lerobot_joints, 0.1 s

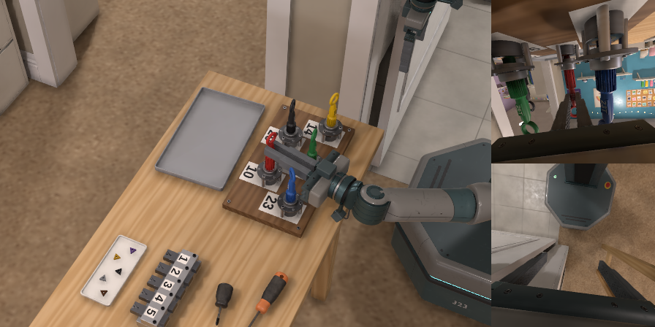R joints 38 15 -73 122 45 -114 90, 361 1 782, 0 0 -100, 0 100 0, 128. L joints -16 25 40 98 111 -43 -77, 524 584 917, 98 -18 3, 18 98 -1, 12. Torso joints 739. Camera 78 1678 2353, 26 -56 -78, -90 -43 0
{"right_j1.pos": 38.0, "right_j2.pos": 14.7, "right_j3.pos": -73.0, "right_j4.pos": 122.5, "right_j5.pos": 44.9, "right_j6.pos": -113.6, "right_j7.pos": 90.1, "right_grip.pos": 100, "left_j1.pos": -15.6, "left_j2.pos": 24.7, "left_j3.pos": 40.0, "left_j4.pos": 97.9, "left_j5.pos": 110.8, "left_j6.pos": -42.7, "left_j7.pos": -76.7, "left_grip.pos": 10, "t1.pos": 739.2}

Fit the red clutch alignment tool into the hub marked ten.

{"right_j1.pos": 38.0, "right_j2.pos": 14.7, "right_j3.pos": -73.0, "right_j4.pos": 122.5, "right_j5.pos": 44.9, "right_j6.pos": -113.6, "right_j7.pos": 90.1, "right_grip.pos": 100, "left_j1.pos": -16.0, "left_j2.pos": 24.0, "left_j3.pos": 39.3, "left_j4.pos": 99.3, "left_j5.pos": 108.6, "left_j6.pos": -40.0, "left_j7.pos": -75.5, "left_grip.pos": 0, "t1.pos": 739.1}
